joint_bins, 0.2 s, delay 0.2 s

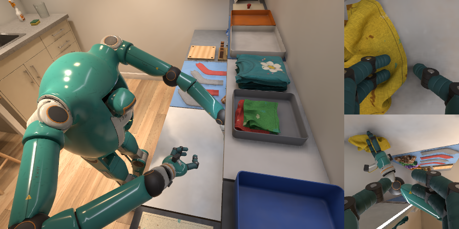R joints 48 78 -53 114 120 -28 -139, 456 -148 226, 33 80 -50, -93 37 -1, 27, tips 0 -22 145, 12 21 147, -12 21 147. L joints 87 8 -122 24 -54 33 -96, 676 34 20, 43 -17 -89, -56 -82 -12, 30, tips 0 24 145, 12 -23 147, -12 -23 147. Torso joints 485. Base. Camera 527 -557 877, -20 67 -71, 97 22 -7

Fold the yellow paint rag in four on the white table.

128 128 128 128 128 128 128 54 128 128 128 128 128 128 128 128 128 128 128 128 128 128 128 128 32 128 126 128 128 130 128 128 130 128 128 128 128 128
